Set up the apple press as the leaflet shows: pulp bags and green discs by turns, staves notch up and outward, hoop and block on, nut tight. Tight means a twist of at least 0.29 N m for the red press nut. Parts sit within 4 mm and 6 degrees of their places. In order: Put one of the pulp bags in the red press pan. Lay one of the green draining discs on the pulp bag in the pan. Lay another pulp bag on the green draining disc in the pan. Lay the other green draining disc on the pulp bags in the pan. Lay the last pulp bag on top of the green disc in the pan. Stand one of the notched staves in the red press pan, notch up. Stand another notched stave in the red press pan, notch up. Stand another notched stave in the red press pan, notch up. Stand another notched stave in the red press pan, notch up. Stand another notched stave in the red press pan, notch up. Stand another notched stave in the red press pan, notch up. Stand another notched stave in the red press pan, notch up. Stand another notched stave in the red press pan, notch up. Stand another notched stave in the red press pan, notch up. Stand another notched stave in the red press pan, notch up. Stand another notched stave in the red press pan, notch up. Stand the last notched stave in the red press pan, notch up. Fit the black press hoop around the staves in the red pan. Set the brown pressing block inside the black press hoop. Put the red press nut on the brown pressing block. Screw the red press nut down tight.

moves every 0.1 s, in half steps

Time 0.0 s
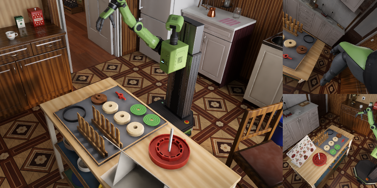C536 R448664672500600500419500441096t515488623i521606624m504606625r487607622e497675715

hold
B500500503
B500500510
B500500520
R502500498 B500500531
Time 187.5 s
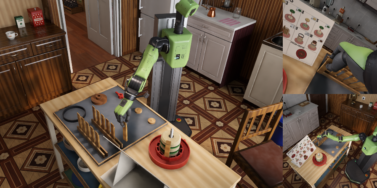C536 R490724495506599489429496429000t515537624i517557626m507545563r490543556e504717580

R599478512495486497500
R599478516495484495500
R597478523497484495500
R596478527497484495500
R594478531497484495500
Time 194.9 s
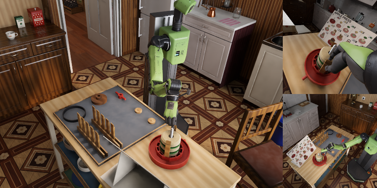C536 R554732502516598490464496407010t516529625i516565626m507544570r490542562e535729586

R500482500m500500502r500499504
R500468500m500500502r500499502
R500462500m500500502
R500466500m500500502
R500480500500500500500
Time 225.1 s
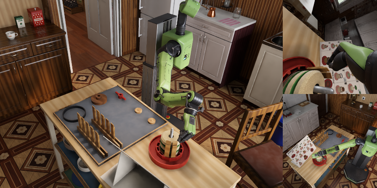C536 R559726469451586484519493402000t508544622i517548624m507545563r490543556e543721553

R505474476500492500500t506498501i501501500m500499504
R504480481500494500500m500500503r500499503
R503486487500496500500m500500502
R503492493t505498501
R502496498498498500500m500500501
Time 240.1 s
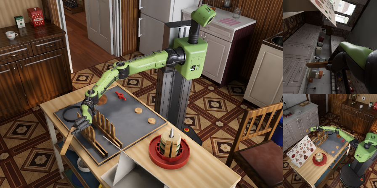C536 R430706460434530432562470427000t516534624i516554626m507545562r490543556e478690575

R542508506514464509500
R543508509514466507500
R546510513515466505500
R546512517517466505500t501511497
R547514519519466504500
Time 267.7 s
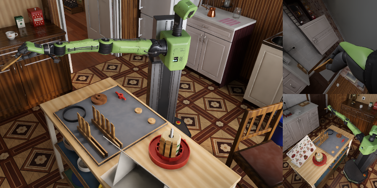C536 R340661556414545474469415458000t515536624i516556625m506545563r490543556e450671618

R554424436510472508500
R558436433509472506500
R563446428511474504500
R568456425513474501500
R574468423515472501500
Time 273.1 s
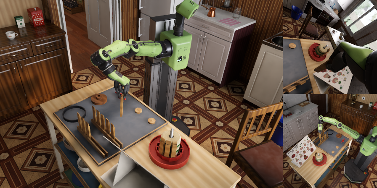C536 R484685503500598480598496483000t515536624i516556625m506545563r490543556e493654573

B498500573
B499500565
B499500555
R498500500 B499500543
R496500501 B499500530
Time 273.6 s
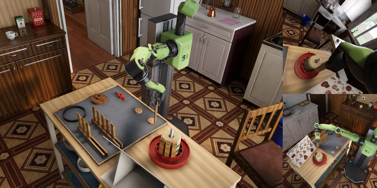C536 R529685488505598480600496508000t515536624i516556625m506545563r490543556e517654560

B500500514
R494498501
hold
hold
hold
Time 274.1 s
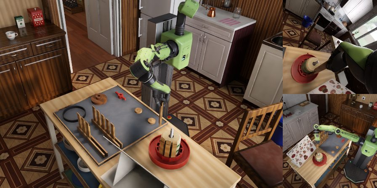C536 R533684488506598480599496510000t515536624i516556625m506545563r490543556e520655559

hold
hold
hold
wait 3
R499524496
R498548492500498500500
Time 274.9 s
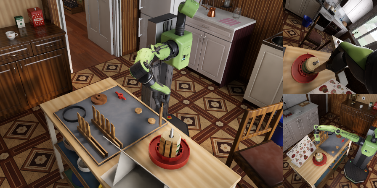C536 R533688487506598481599496510000t515536624i516556625m506545563r490543556e519655558

R498566490502496498500
R498570490
R498572492
R501572496500498500500
R502572498
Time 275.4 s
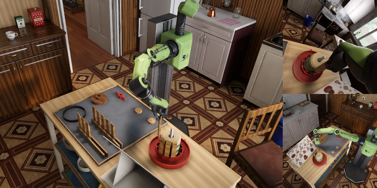C536 R532704485507598481599495512000t515536624i516556625m506545563r490543556e515661558

R502572498
R502574500500500498500
R503570504
R503560504
R503546504
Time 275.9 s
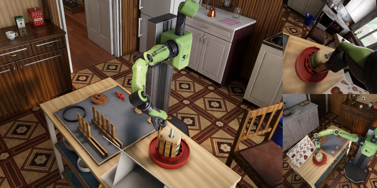C536 R533724486508598481599494513000t515536624i516556625m506545563r490543556e511666558

R503530504
R502516502
R502506500
hold
hold
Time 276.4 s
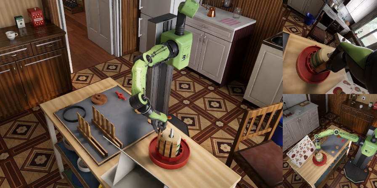C536 R533727486508598481599494513000t515536624i516556625m506545563r490543556e510667558

R502502502498498500500
R502504502498496502500
R500508502498496502500
R500510502
R499508504500498500500
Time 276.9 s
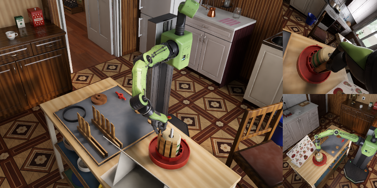C536 R534729486507598480599495515000t515536624i516556625m506545563r490543556e510667558

R499504506502498500500
R497500505
R496500503
R496504503
R498508500
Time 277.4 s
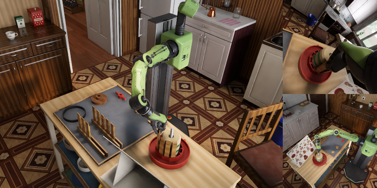C536 R533730487508598481599495516000t515536624i516556625m506545563r490543556e510668558

R501506496496500501500
R504504489492500500500
R503504487489502498500
R501506487489502498500
R502508489489500498500
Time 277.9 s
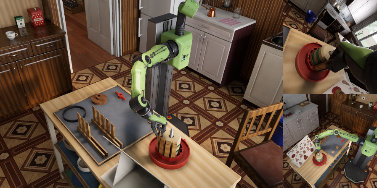C536 R533732484508596474599496515000t516536624i516556625m506545563r490543556e509668559

R502506491491500498500
hold
R502500498498500500500
hold
hold
hold
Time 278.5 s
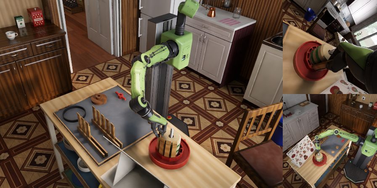C536 R534732483509595471599496515000t516536624i516556625m506545563r490543556e508669559

R500500502t501505498i501495498
Rt501500500i500499500
Rt500499500i500502500
Rt500498500i500503500
Rt500496500i500504500
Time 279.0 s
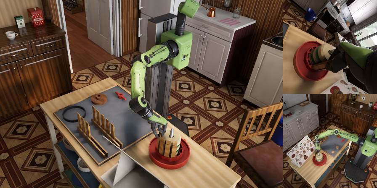C536 R534732483509595471599496516003t516534624i516558625m506545563r490543556e508669559

Rt500495500i499506500m500500502r500499502
Rt500497500m500500504r500499505
Rt499498500m500498505r500499505
R500500500m500499508r500499506
Rr500499505
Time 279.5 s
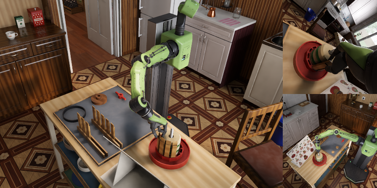C536 R534732483509595471599496516009t515529624i516564626m506543569r490541561e508669559

R500490500m500500505r500499504
R500474500502498500500
R500462500502496500500m500500502r500500501
R500462500r500500501
R500472500500498500500
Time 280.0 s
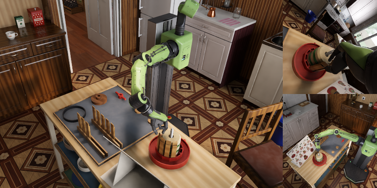C536 R533725483510596472598495517010t515529624i516564626m507543574r490540566e509667559

R500486502
hold
R500498502500500500500
hold
R502488500
R502468498500498500500
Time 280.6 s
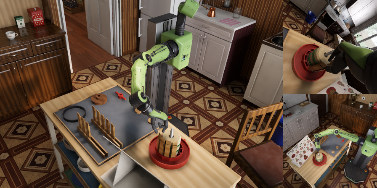C536 R534724483510596472598495518010t515529624i516564626m507543574r490540566e510666559

R500454498
R500452500
R500466500
R500484500
hold
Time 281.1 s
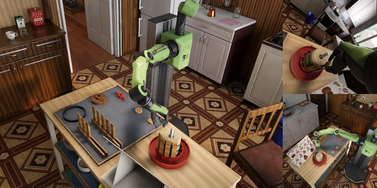C536 R533714483510596472598495519010t515529624i516564626m507543574r490540566e512663559

hold
hold
hold
R502500502
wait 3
B499500497
B495500486
B489500469
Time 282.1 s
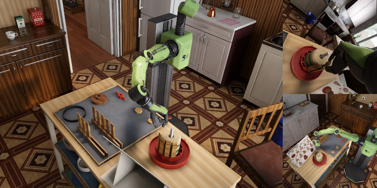C536 R533715483510596473598495518010t515529624i516564626m507543574r490540566e510663560

R495498503 B483501452
R491496504 B479501439
R493498504 B476501432
B475502428
B475502427
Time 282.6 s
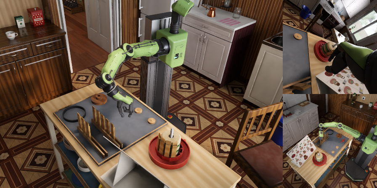C536 R484715505504596471600495496010t515529624i516564626m507543574r490540566e480664583

B476502431
B479501441
B483501453
R505500497 B488501467
B494500483
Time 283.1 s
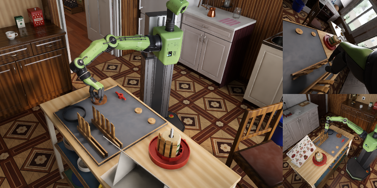C536 R445714533498596471597494476010t515529624i516564626m507543574r490540566e457664610

R505500497
R507500494
hold
hold
hold
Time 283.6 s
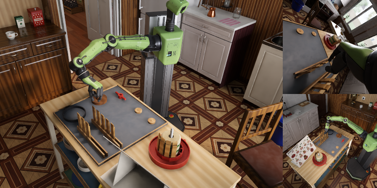C536 R445714533498596471597495476010t515529624i516564626m507543574r490540566e457663611

hold
hold
R500470498500502500500t500497500i499504500
R500436498500504500500
R500406498498506500500t500497500
